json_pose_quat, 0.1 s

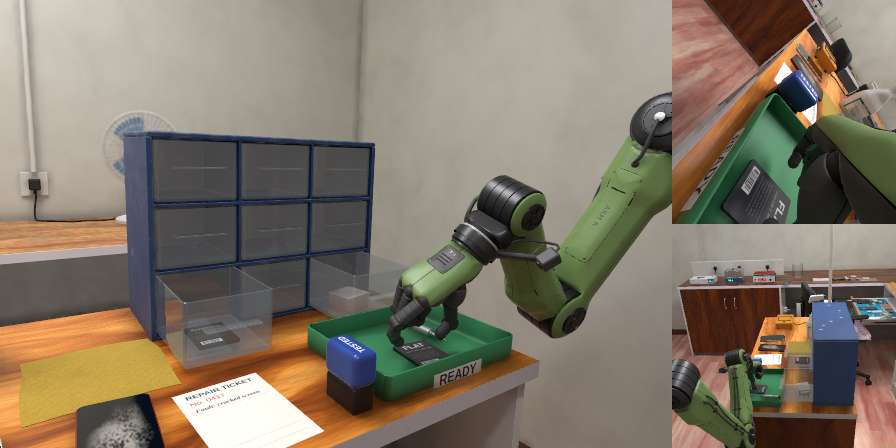R 496 -287 30, -1 -32 -95, 100 -6 1, 38, tips 17 10 114, 15 83 114, 6 44 75, -10 40 66. Camera 932 127 280, -57 -81 -16, -82 57 4
{"arm": {"position": [0.496, -0.287, 0.030], "rotation": [0.114, 0.719, 0.676, -0.112], "gripper": 0.038, "thumb": [0.017, 0.010, 0.114], "index": [0.015, 0.083, 0.114], "middle": [0.006, 0.044, 0.075], "ring": [-0.010, 0.040, 0.066]}}

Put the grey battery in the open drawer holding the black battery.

{"arm": {"position": [0.488, -0.284, 0.027], "rotation": [0.101, 0.734, 0.664, -0.106], "thumb": [0.016, 0.010, 0.113], "middle": [0.007, 0.044, 0.074], "ring": [-0.010, 0.040, 0.067]}}
